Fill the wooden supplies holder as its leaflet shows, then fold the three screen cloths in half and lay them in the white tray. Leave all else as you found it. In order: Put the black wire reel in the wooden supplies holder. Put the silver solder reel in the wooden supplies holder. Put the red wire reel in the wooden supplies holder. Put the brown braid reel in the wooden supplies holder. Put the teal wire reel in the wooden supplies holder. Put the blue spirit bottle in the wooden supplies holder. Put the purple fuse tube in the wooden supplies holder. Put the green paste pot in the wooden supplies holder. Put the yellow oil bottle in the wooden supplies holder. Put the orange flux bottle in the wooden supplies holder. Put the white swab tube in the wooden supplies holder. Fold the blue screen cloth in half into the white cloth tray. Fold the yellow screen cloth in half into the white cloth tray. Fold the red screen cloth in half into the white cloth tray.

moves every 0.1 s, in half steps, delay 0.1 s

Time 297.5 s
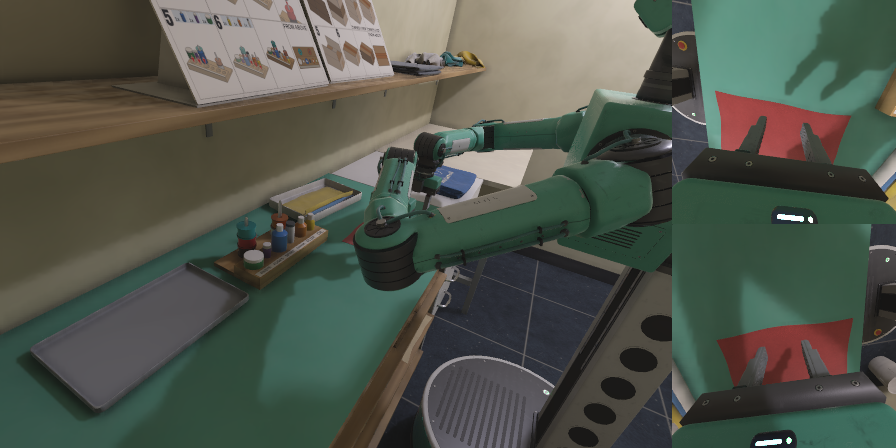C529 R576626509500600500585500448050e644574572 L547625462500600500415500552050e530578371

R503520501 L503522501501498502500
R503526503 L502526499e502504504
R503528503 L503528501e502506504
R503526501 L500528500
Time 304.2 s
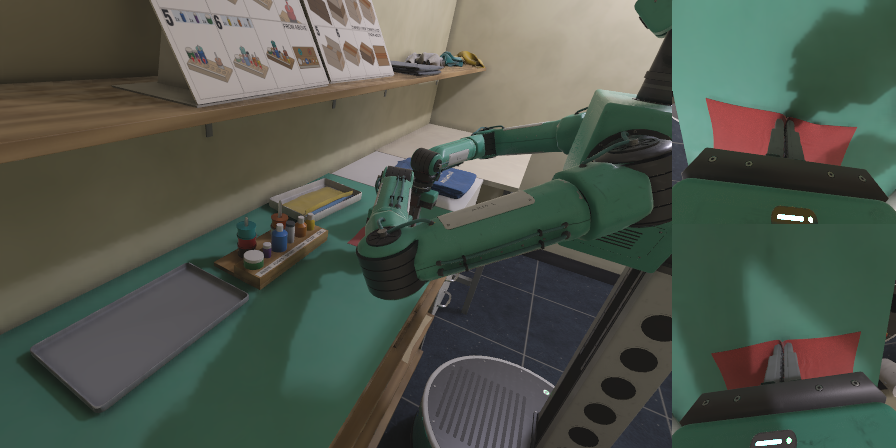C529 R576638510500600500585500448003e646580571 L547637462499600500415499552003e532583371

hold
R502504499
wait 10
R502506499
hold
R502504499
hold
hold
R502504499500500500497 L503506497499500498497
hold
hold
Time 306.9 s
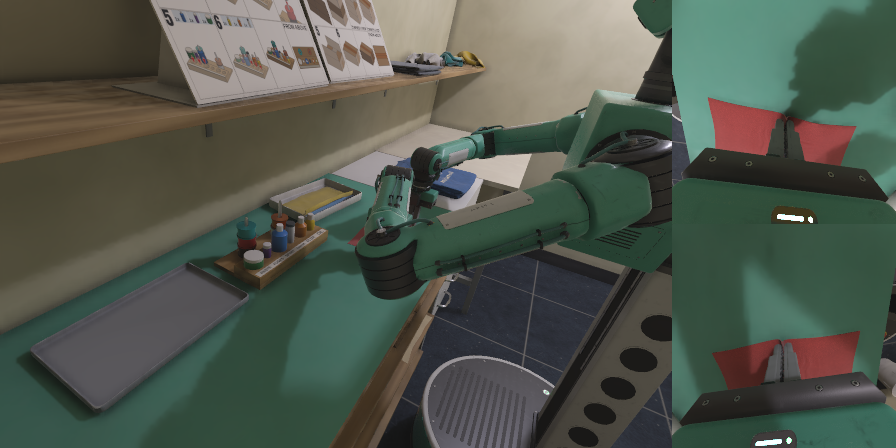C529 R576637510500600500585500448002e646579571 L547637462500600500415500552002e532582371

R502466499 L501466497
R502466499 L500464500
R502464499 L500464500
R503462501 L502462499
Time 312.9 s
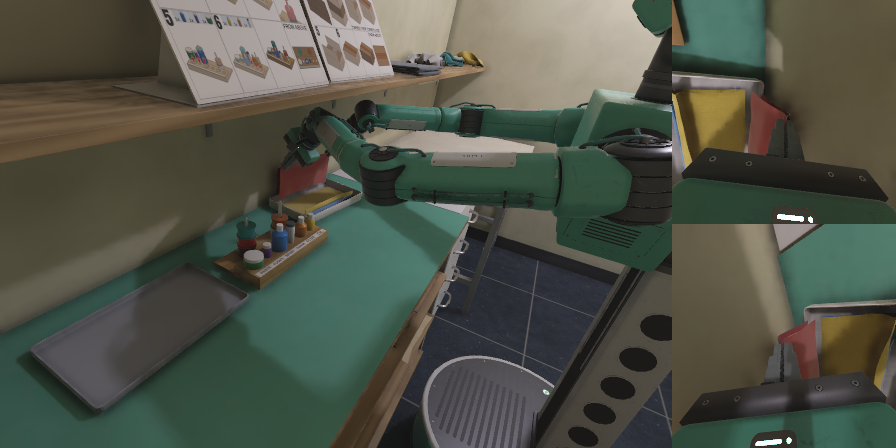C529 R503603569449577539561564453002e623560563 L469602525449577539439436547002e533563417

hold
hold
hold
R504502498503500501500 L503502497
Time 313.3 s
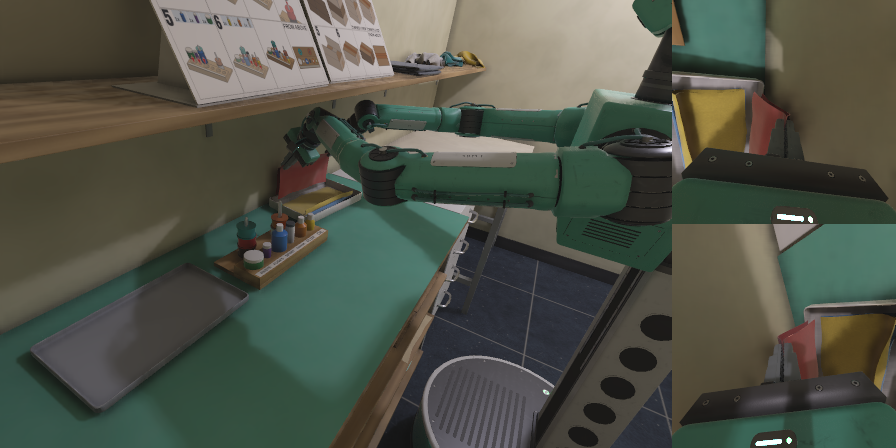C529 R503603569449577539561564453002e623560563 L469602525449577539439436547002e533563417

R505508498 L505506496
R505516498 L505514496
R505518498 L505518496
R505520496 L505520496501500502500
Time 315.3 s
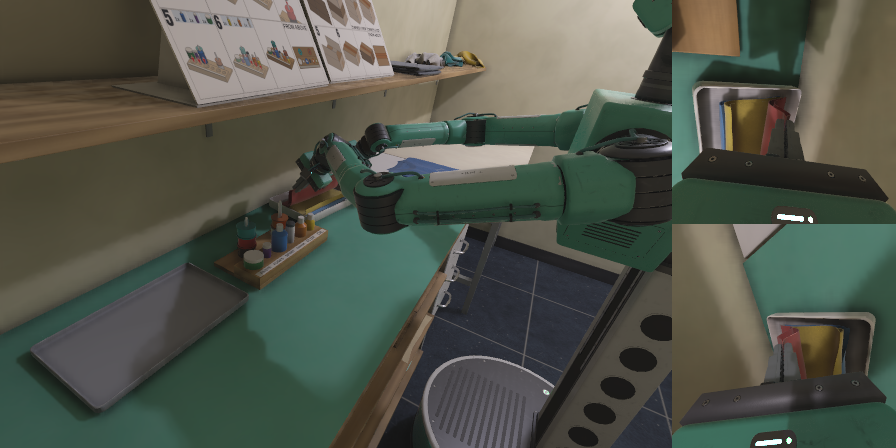C529 R514619561450577539561564453002e631569567 L480618516450577538439437547002e531572404

R517516488499500498500 L516516486
R516516486 L516516486
R517516488 L516516486
R517516488 L517516488499500498500
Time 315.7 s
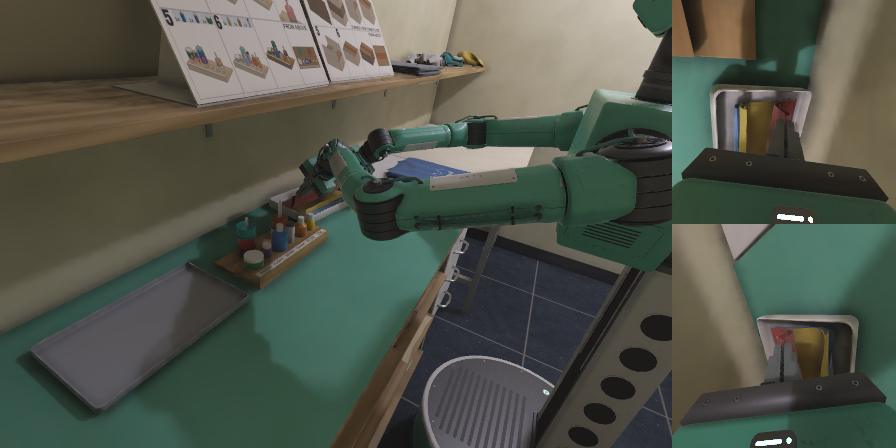C529 R517622558450578538562563453002e633570567 L483622514450578538438437547002e531574402

R517516488 L515516489
R517516488499500498500 L514516487
R516516491 L516516486
R515516489 L517516488
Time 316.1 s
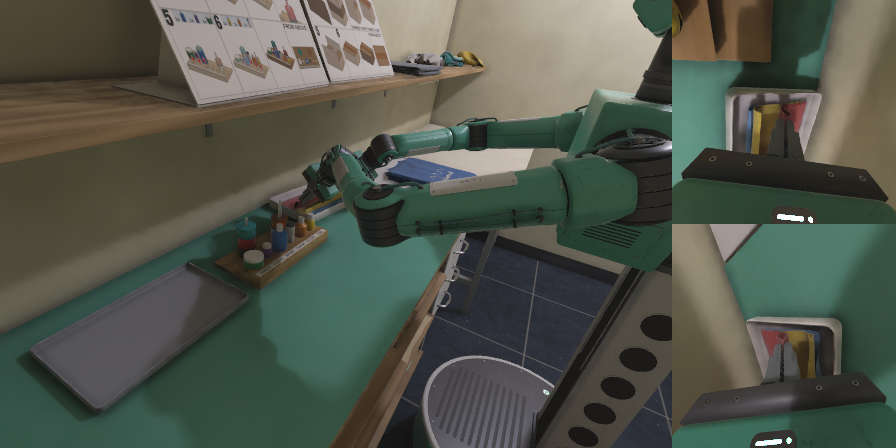C529 R520626556450578538562563453002e634572567 L486625512451578538438438548002e532577399

R515516489 L515516489
R514512492 L511514491
R510508493 L509510491499500498500
R505504496
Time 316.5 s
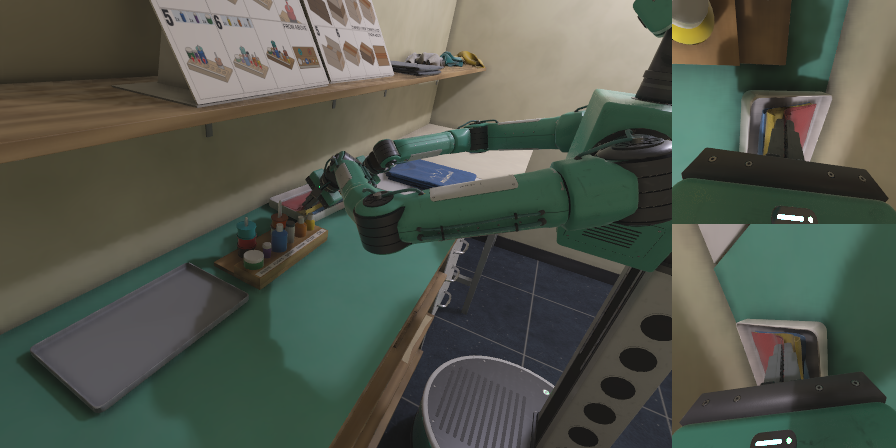C529 R523630554451578538562562453002e636574568 L489629510451578538438438548002e532579397

hold
hold
hold
R502498499500500500513 L502498499501500502513
hold
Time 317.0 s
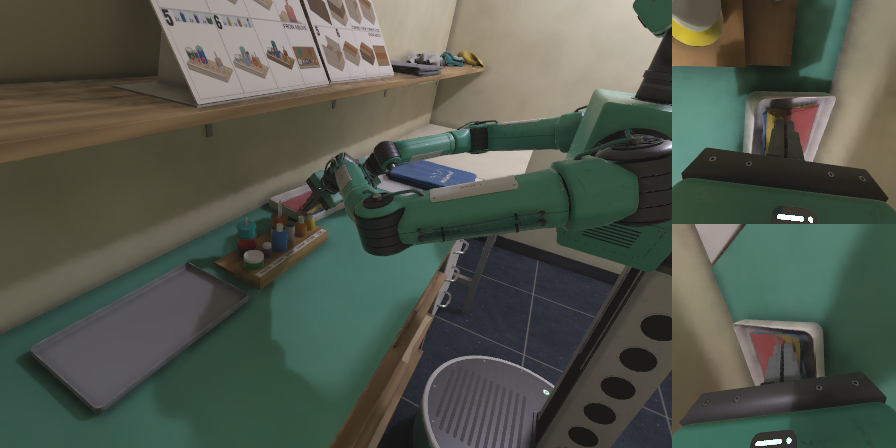C529 R523631554451578538563562453002e636575568 L490630509451579537437439548002e532579397

hold
hold
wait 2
R505494496 L503494497
R506488495498500501500 L506490495
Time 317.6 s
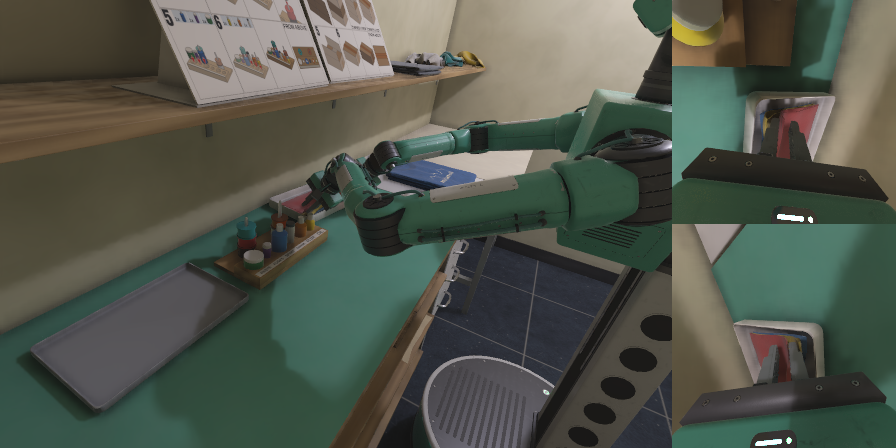C529 R523631554451578538563562453015e636575568 L490630509451579538438438548015e532579397

R508484494 L508486494
R508484494 L508484494
R510484493 L508484494499500498500
R510484493 L510484493
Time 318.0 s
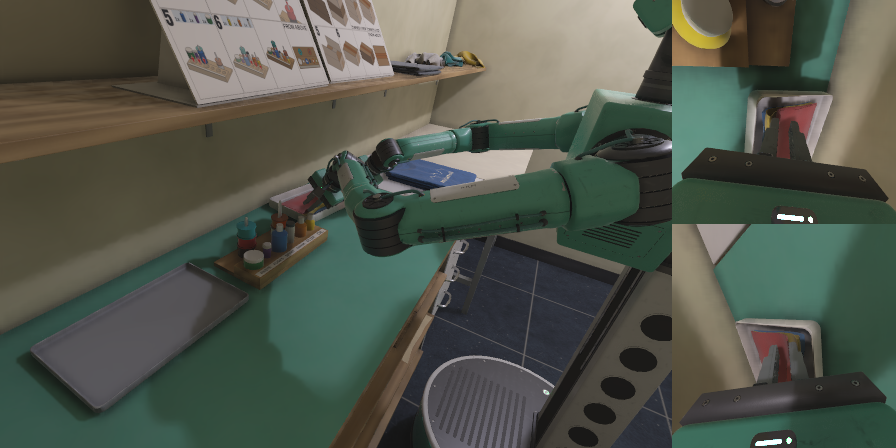C529 R525628553451579537562562452015e637574568 L491627508451579538438438548015e532579395

R510482493 L510484493
R510482493 L509482491
R511478491499500498500 L511478491
R513474490498500496500 L513474490497500499500e493484499
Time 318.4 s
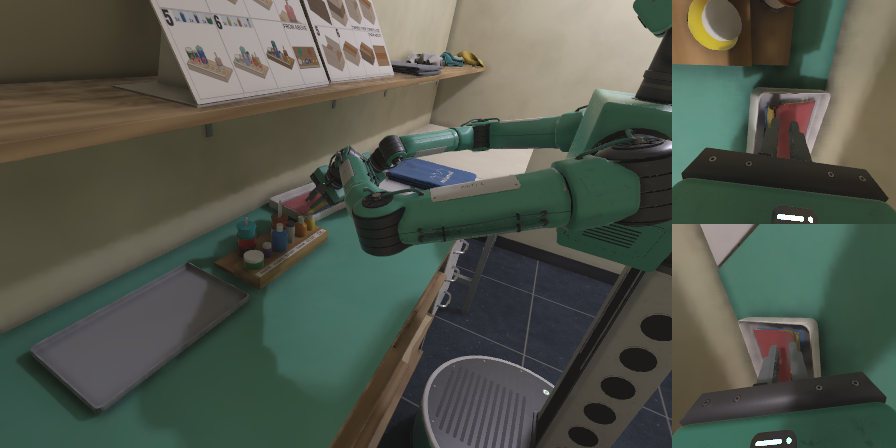C529 R527625551451579537562562452015e638573570 L493624507451579537437439548015e531578394

R514468487498500495500 L515468489496500495500e491478500
R518466486495500494500 L517464488495500494500
R517466488495500494500e498478505 L518466486495500494500
R517468488495500494500 L517468488495500494500
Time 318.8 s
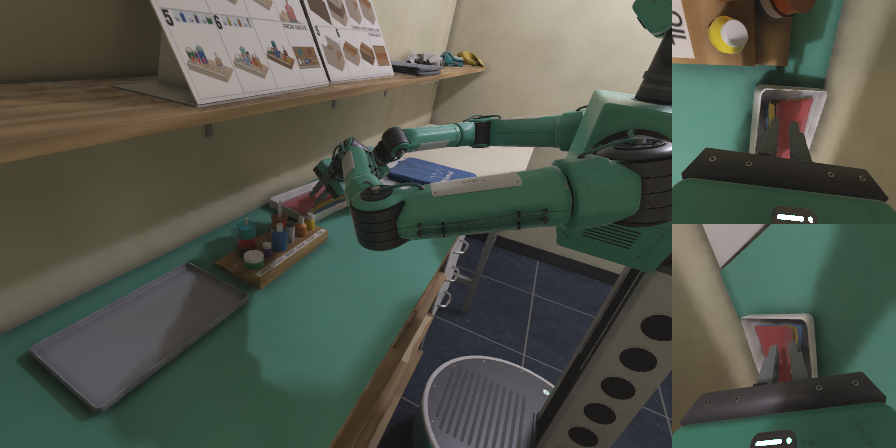C529 R530619549454582535565558450015e638570571 L496618505454582535435442550015e529574393

R515472489495500494500 L513472490495500494500
R511478491 L511478491498500495500
R508482494498500496500 L508482494498500496500
R506486495 L506486495
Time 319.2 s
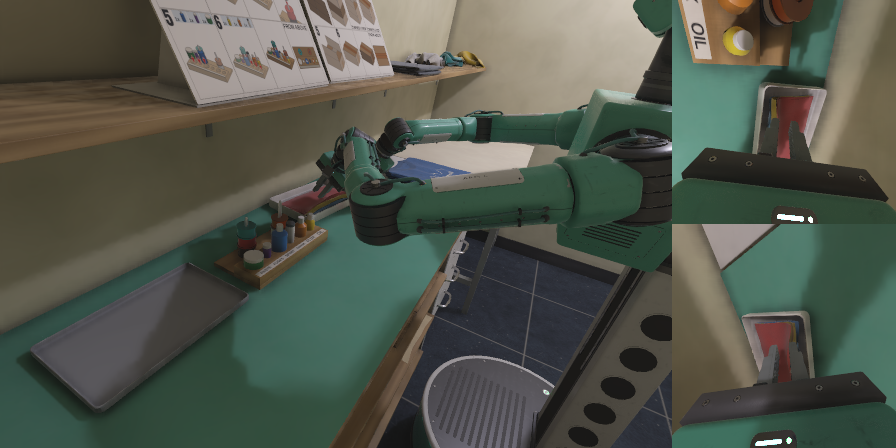C529 R532614547457584533567554449015e638566572 L498613503457584533433446551015e528571392

L505492498499500498500
R504496498
hold
hold
R505496498499500498540 L505494496500500500540
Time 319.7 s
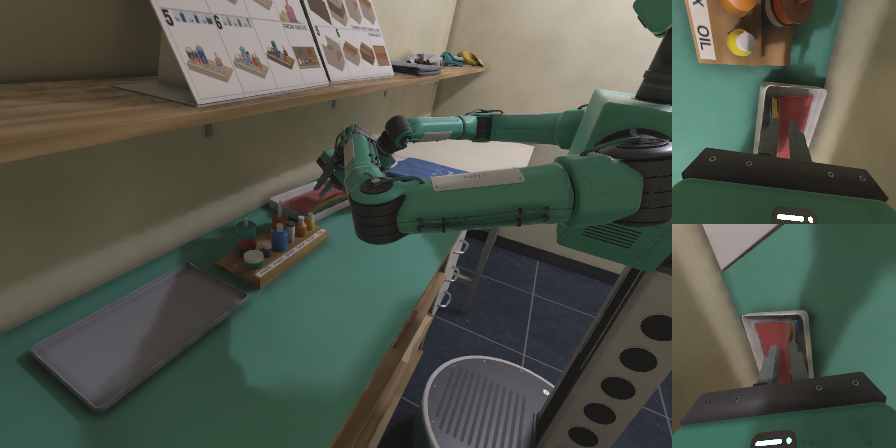C529 R533613547458585532567553449015e638565572 L498612502458585532433447552015e528570392

R511494495497502499540 L509492490498500501540
R518490492497502499540 L513488485497500499540
R524488489499500498540 L517486484499500498540
R527484488498498496540 L520484482499500498540
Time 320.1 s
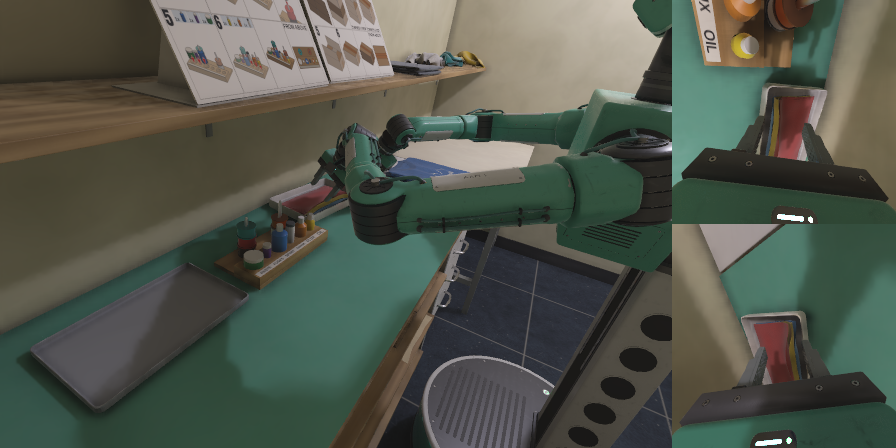C529 R535612546458585532567552447057e639565573 L500611501458585531432448552061e528569391

R531482486498500496532 L525482478498500496527
R536478482497500497500 L532478475496500495500
R540476478496500495500 L538476472496500495500
R545474473498500495500 L543476468496500495500
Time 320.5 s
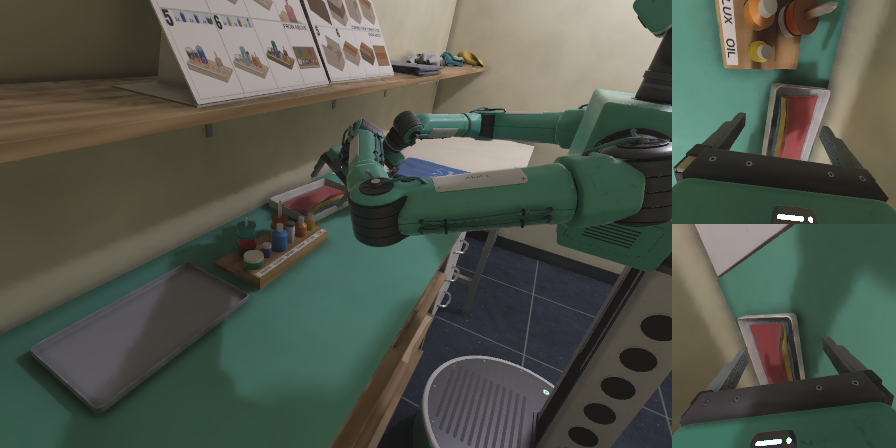C529 R541609543460587530569550447110e642564575 L505607496460587530431450553109e527568387

R549476472498498495500 L547478464498498495500
R552480468496496495500 L552482459498496495500
R553486467495496494500 L556488458495496494500
R554492469497496493500 L557490457495496494500
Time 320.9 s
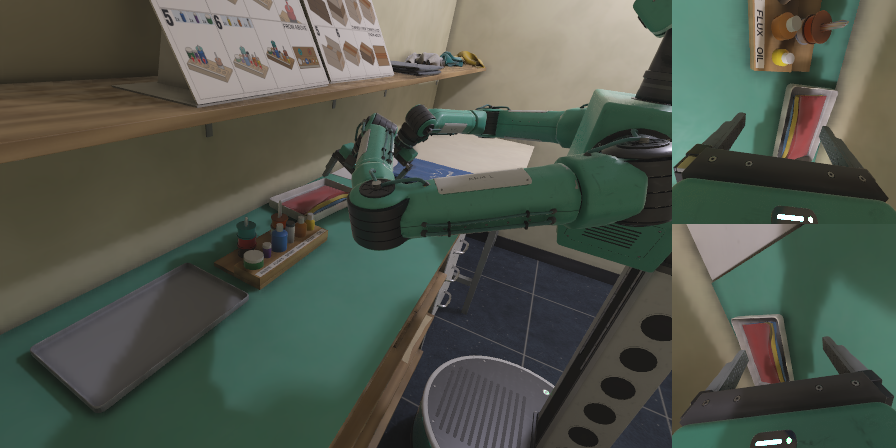C529 R549604538463588528570547447110e646562577 L513604490463588528430453553109e527567382

R552494468497496493500 L557492457495496494500e499496478
R548494470496496495500 L551494457496494495500e499496478
R543494474496496495500 L546494462496496495500
R539496478498496495500 L540496467498496495500
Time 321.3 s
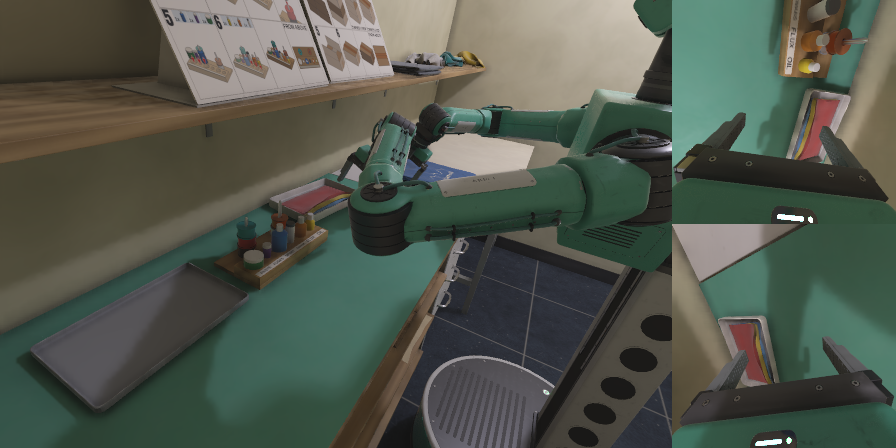C529 R559603532466591524574542448110e649562578 L524602481465591524426458552109e526567377

R533496481498496495500 L535496471498496495500
R528496483 L531496475
R525496487497498499500 L525496478497498497500
R520496491499498498500 L519496483
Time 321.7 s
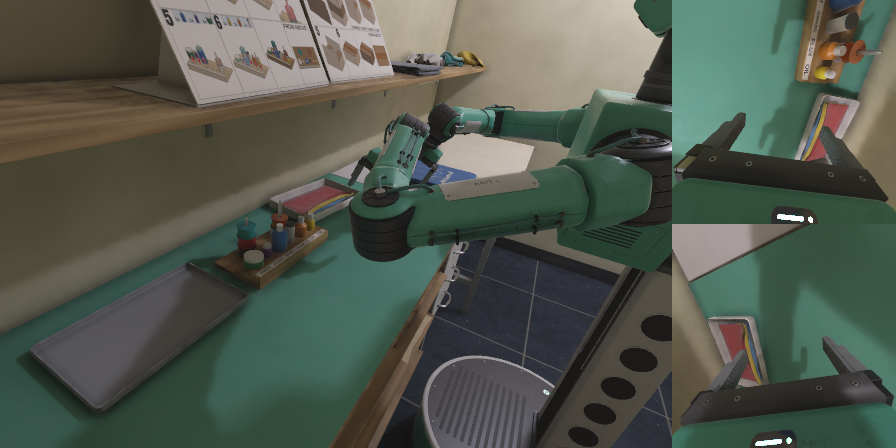C529 R567602527468592521577538449110e651562579 L532601474468592521423461551109e527567374

R515496495499498498500 L512498488
L508498492
R504498498
hold
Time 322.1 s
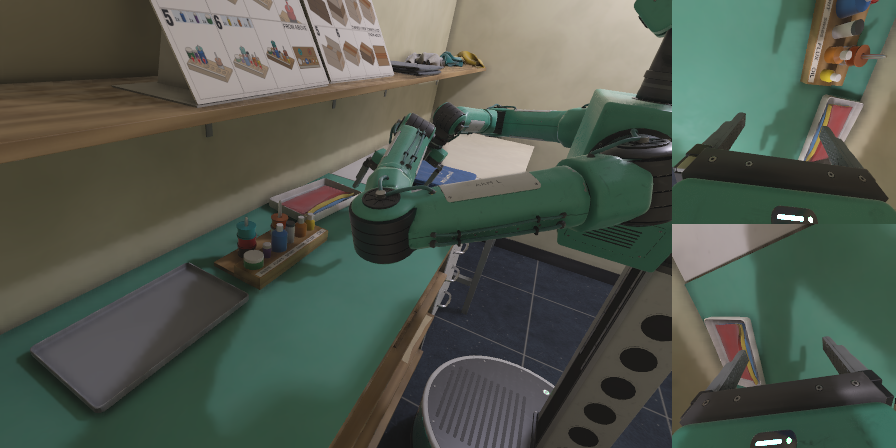C529 R570602526468593520578537449110e653562580 L535601471468593520423462551109e527567373

hold
hold
hold
hold
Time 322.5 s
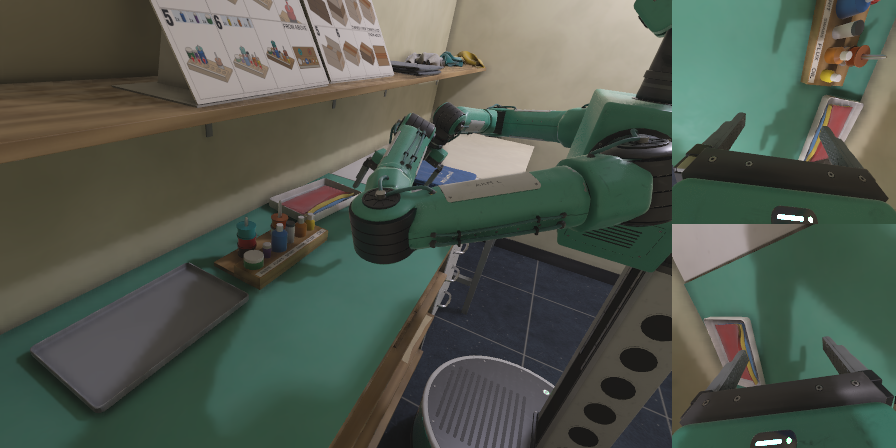C529 R570602526469593520578537449110e653562580 L535601471468593520422462551109e527567373

hold
hold
hold
hold
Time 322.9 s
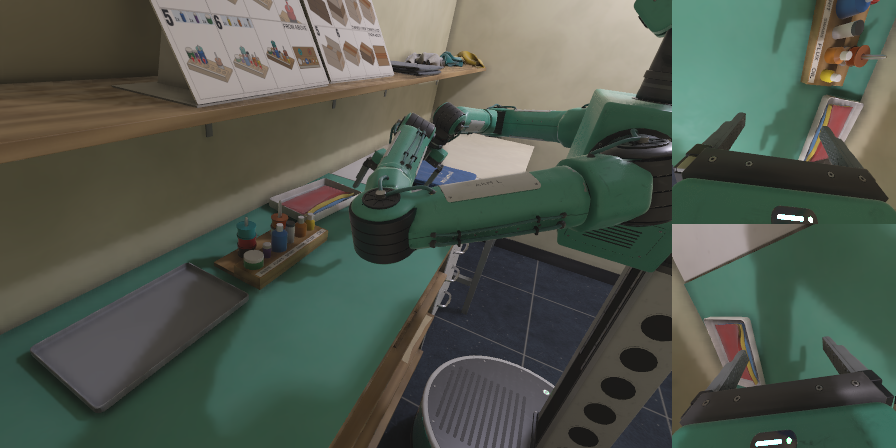C529 R570602526469593520578537449110e653562580 L535601471468593520422462551109e527567373

done
